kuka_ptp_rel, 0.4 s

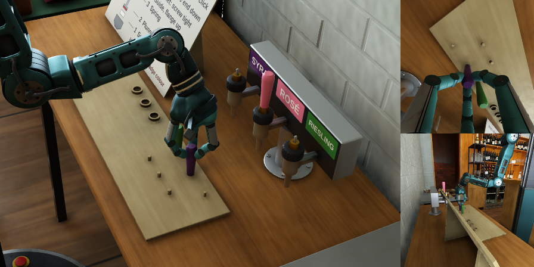R joints -34 7 99 -31 -79 -130, 425 168 80, 0 0 -100, -96 30 0, 18, tips 0 -16 151, 15 9 151, -15 9 151. Torso joints 777. Base. Camera 709 -799 1010, -20 72 -66, 95 30 4

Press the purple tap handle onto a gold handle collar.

PTP_REL {A1 -0.26, A2 1.84, A3 6.77, A4 0.42, A5 -7.54, A6 -4.20}
GRIP(3.3)
